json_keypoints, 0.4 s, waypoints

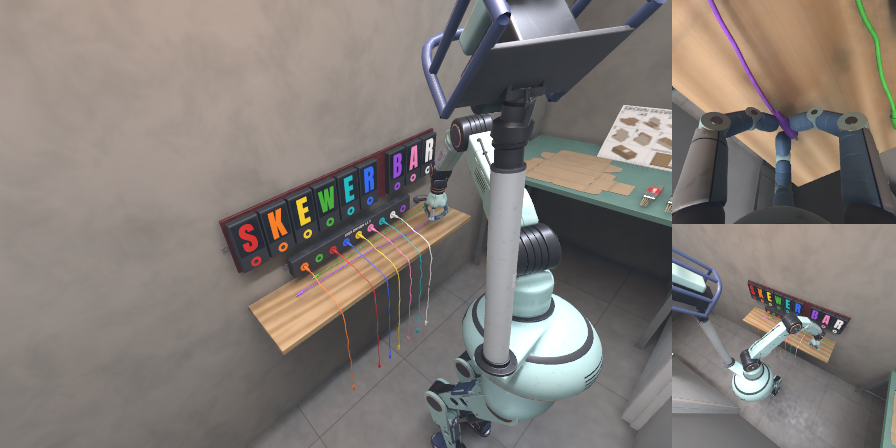R 459 -318 828, 5 0 -100, 42 -91 2, 13, tips 0 -15 132, 13 8 133, -12 6 131. Base. Camera -244 711 1661, 68 -47 -56, -62 -78 -10
{"arm": {"points": [453.3, -317.7, 947.9, 451.7, -303.0, 827.6, 465.7, -333.3, 828.4], "thumb": [0.0, -14.9, 131.8], "index": [13.3, 8.0, 132.7], "middle": [-12.2, 6.0, 131.3]}, "base": [0.0, 0.0, 0.000]}

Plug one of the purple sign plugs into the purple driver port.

{"arm": {"points": [383.3, -309.8, 939.4, 380.3, -300.2, 819.4, 386.7, -319.1, 819.4], "thumb": [0.0, -12.5, 130.5], "index": [8.3, 3.0, 128.7], "middle": [-9.7, 6.4, 130.1]}}
